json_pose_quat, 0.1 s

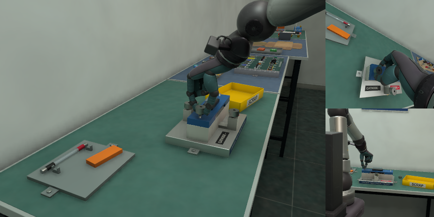R 563 62 106, 0 0 -100, 99 -17 0, 10, tips 16 29 124, 15 63 125, 6 45 63, -11 43 56, -22 42 51. Camera 269 613 346, 56 -75 -36, -80 -60 0
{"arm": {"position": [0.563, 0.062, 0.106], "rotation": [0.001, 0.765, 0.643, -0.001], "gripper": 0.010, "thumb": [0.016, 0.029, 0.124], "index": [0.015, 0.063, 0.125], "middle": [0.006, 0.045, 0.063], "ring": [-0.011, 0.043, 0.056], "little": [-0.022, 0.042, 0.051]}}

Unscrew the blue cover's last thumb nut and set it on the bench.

{"arm": {"position": [0.565, 0.064, 0.112], "rotation": [0.001, 0.765, 0.645, -0.001], "gripper": 0.000, "thumb": [0.017, 0.048, 0.118], "index": [0.019, 0.044, 0.118], "middle": [0.006, 0.044, 0.063], "ring": [-0.011, 0.044, 0.055]}}
